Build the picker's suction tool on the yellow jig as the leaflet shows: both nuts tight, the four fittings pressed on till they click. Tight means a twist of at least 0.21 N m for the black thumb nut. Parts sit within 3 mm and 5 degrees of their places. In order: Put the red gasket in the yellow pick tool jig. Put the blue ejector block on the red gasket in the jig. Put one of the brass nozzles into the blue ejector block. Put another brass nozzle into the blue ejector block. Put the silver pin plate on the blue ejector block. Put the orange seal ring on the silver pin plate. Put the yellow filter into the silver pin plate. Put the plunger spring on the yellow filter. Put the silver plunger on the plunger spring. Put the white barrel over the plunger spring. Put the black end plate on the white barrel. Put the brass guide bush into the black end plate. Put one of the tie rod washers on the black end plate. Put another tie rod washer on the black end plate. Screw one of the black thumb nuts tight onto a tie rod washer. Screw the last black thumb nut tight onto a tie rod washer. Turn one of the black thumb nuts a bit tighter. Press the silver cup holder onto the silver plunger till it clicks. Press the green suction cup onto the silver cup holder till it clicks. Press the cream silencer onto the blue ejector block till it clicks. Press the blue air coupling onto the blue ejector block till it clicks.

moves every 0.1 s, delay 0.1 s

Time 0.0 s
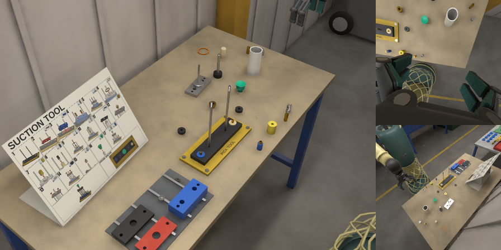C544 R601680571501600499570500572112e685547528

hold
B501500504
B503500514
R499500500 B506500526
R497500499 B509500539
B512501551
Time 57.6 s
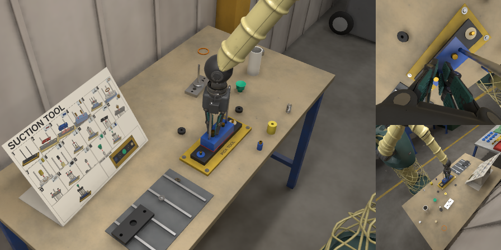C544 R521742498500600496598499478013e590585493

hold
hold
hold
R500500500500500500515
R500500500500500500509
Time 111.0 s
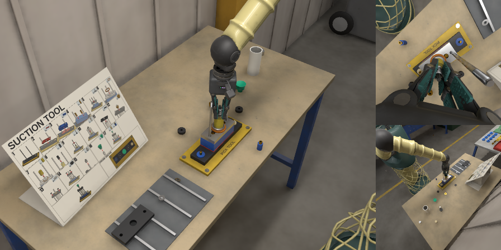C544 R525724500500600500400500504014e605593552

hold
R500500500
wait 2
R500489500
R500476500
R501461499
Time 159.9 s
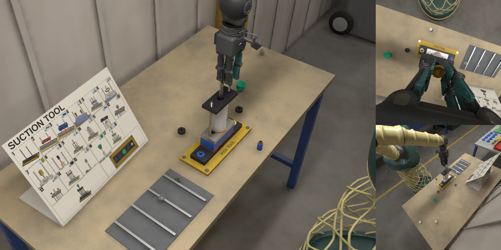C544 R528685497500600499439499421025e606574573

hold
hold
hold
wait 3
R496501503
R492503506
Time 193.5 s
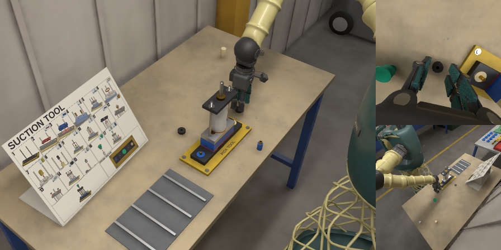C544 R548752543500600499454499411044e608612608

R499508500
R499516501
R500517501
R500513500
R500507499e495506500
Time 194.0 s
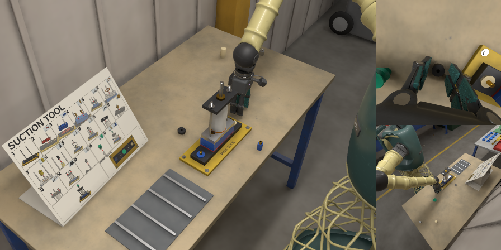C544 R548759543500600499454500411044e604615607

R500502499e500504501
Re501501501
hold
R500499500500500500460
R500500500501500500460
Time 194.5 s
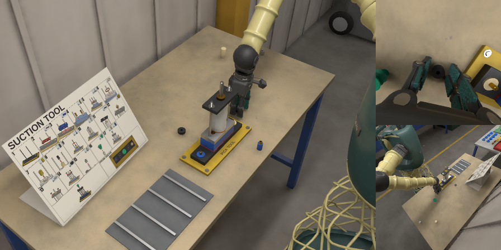C544 R548759543500600499454499411044e604616607

R500500499501500500460
R500500499500500500470
hold
hold
hold
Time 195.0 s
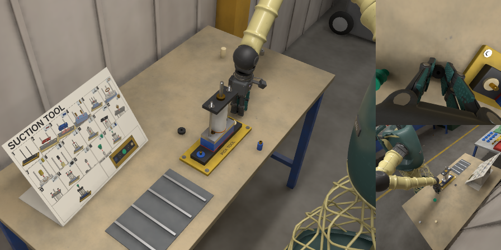C544 R548759543500600500454500411025e603616607

hold
R500488499
R500475499e516489502
R501462499e525483503
R501453500e531479502
R500449499e531478500
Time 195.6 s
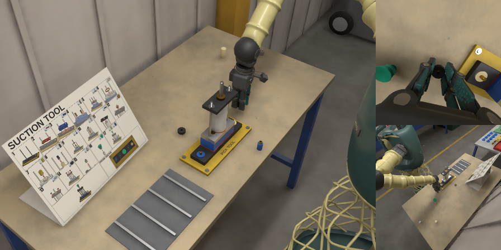C544 R548747543499600500454499411025e614609608

R499448499e530480499
R498448497e527481498
R498449493e522481496
R496450486e512478492
R493453479e502476487
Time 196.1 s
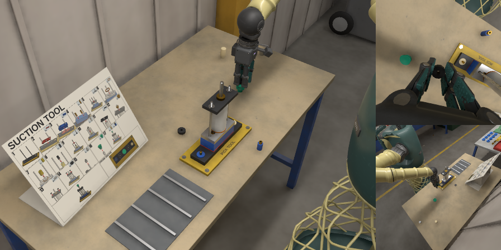C544 R548719541499600500454499411025e628598607

R489460470e489473482
R486466463e479472477
R485473457e471472473
R485479455e468475471
R485485456e468478472
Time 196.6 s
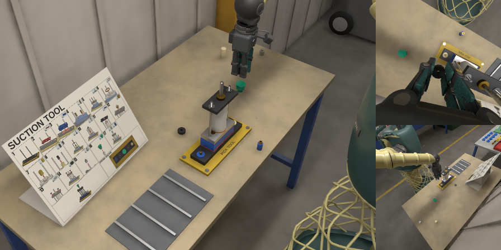C544 R541700523500600501454501411025e616583593

R486490460e470483474
R490499472
R495506485
R498506494
hold
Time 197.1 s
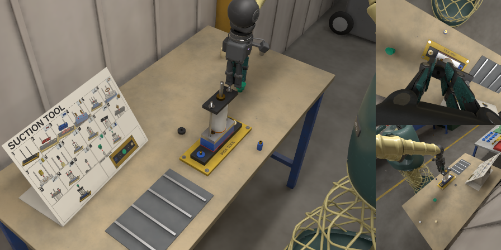C544 R536698508500600500454500411025e605578584

hold
hold
hold
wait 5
R496501502
R491503504
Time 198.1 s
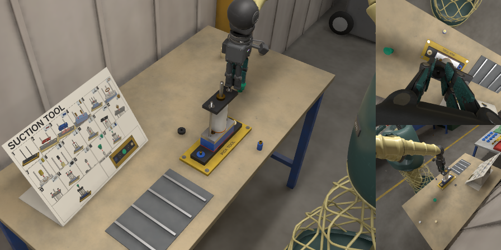C544 R536698508500600500454500411025e604578584

R490504505
R492503504
R496501502
hold
hold
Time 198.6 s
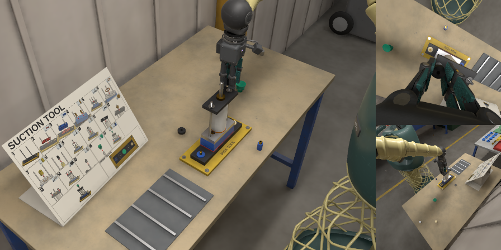C544 R532700510500600500454500411025e603579584

hold
R500502499
R500504499
R500505499
R500505500
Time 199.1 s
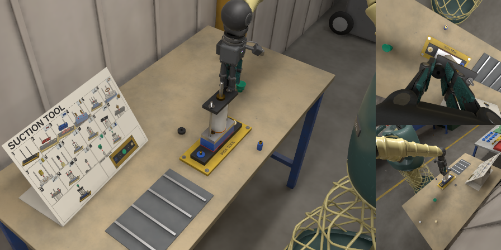C544 R532701510500600500454500411025e602580584

R501505500
R501505500
R500505499
R500505499
hold
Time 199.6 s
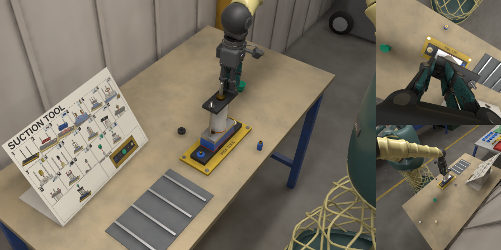C544 R532704510500600500454500411025e600580584

hold
R500500500500500500509
hold
R500500500500504500500
R500500500500523500500e499493493
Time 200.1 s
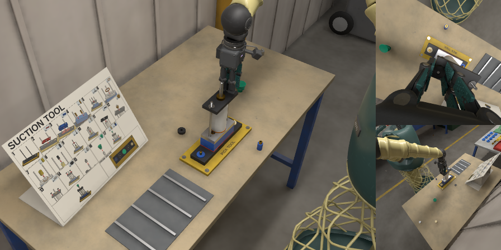C544 R532705510500600500452500412025e600580584

R500500500500543500500
R500500500500554500500
R500500500500556500500e499473470
R500500500500557500500
R500499500501556499500e498472463
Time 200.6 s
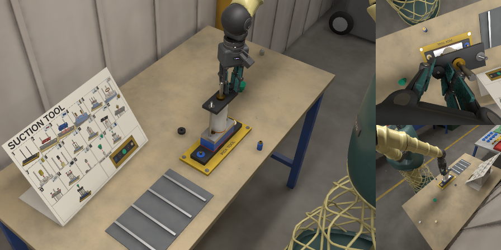C544 R532705510500600499401500489026e600568571

R500499500501556499500
R500499500501557500500
R500499500501557500500
R499499500500557500500e496476452
R499498500500556500500
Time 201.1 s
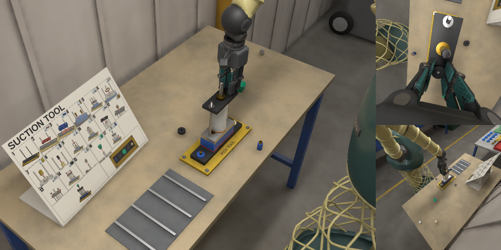C544 R532705510500600499443501582026e598553547

R499498500500556500500
R499498500501556500500
R499498500501557500500e495487450
R499498500500557500500
R499498500500557500500
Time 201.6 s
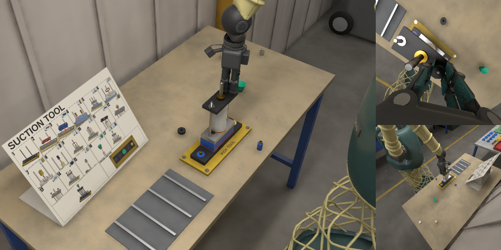C544 R532705510500600499545501589025e595545521

R499498500500557500500
R499498500501556500500
R499498500501556500500
R499498500500556500500
R499498500500556500500e496502458
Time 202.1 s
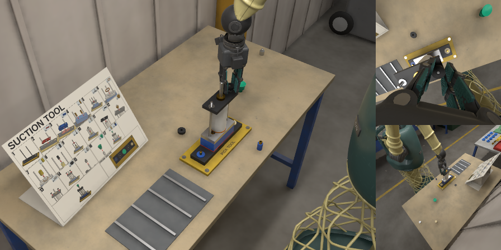C544 R532705510500600499600500502025e592544496

R499498500500556500500
R499498500500556500500
R498498500501556500500e494509452
R498498500501552500500e496507466
R498498500500547501500e499503484
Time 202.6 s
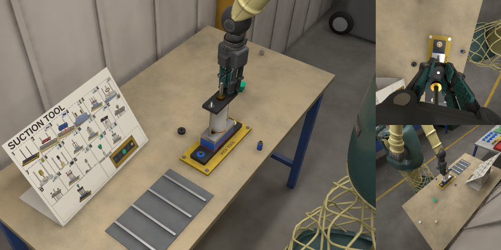C544 R533705509501600500552499414025e589547474

R498498501500545501500e501500497
R498498501500545500500e502499501
R498498500500543500500e501500498
R498498500500528501500
R498498500500510501500
